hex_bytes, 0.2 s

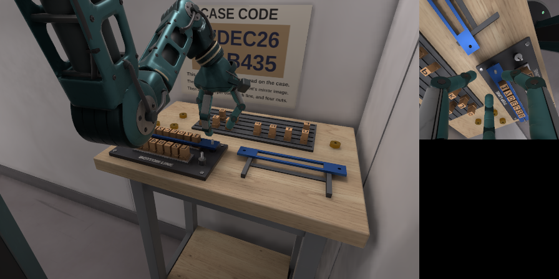R 11 275 557, -2 100 -1, -99 -2 -11, 54, tips 0 -36 153, 31 18 153, -31 18 153. Base. Camera 354, -1 50 87, 100 1 0

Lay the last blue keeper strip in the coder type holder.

9035D37FF8037FE7E3A14800800800800800800800800800800800800
